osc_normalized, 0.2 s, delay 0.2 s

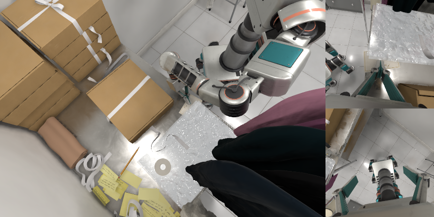R 342 5 315, 0 0 -100, 0 -100 0, 144. L 439 404 20, -34 46 -82, 81 59 0, 0. Camera 568 729 946, 1 -30 -95, -100 7 -3

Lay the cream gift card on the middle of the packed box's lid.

[0.000, 0.000, 0.000, 0.000, 0.000, 0.000, -1.00, 0.028, -0.102, 0.000, 0.000, 0.000, 0.000, 1.00]
